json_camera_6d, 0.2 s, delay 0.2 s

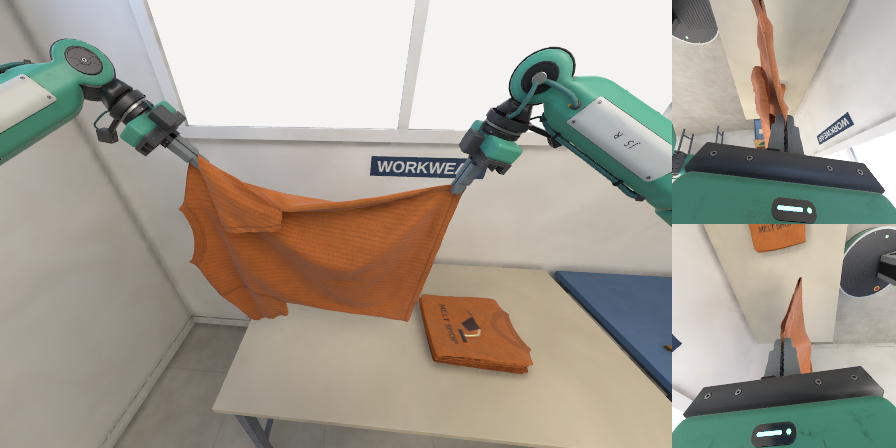R 262 -80 483, -22 68 70, -9 70 -71, 2. L -302 -137 500, 57 57 59, 8 -75 66, 2. Base. Head -2 33. Camera 884, 0 -83 -55
{"right": {"position": [0.262, -0.080, 0.483], "rotation": [0.971, 0.220, 0.097, -0.087, 0.699, -0.710], "gripper": 0.002}, "left": {"position": [-0.302, -0.137, 0.500], "rotation": [-0.815, 0.332, 0.475, 0.076, -0.752, 0.655], "gripper": 0.002}, "base": [0.000, 0.000, 0.000], "head": [-0.031, 0.581]}

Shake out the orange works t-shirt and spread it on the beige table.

{"right": {"position": [0.265, -0.102, 0.466], "rotation": [0.969, 0.211, 0.129, -0.072, 0.741, -0.668], "gripper": 0.000}, "left": {"position": [-0.302, -0.129, 0.504], "rotation": [-0.806, 0.341, 0.484, 0.079, -0.748, 0.659], "gripper": 0.000}, "base": [0.000, 0.000, 0.000], "head": [-0.031, 0.581]}
